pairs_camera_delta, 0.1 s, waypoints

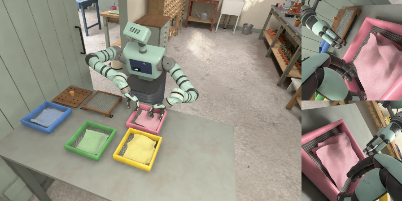R -118 50 1143, -13 88 45, 92 28 -27, 32, tips 12 17 104, 17 62 105, 3 62 105. L 35 102 1089, -14 89 43, 94 25 -22, 32, tips 13 -17 105, 18 -62 106, 3 -62 105. Base. Camera 858, 4 -77 -63

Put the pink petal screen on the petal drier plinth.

R: position x=+2 y=-3 z=+8 rotation rx=+0.9 ry=-1.5 rz=-1.3 grip=+1 thumb thumb_x=+0 thumb_y=+0 thumb_z=+0 index index_x=+0 index_y=+0 index_z=+0 middle middle_x=+0 middle_y=+0 middle_z=+0 | L: position x=+28 y=-5 z=+14 rotation rx=+1.7 ry=+1.2 rz=-0.5 grip=+1 thumb thumb_x=+0 thumb_y=+0 thumb_z=+0 index index_x=+0 index_y=+0 index_z=+0 middle middle_x=+0 middle_y=+0 middle_z=+0 | base forward=-1 left=+1 turn_left=+0.0
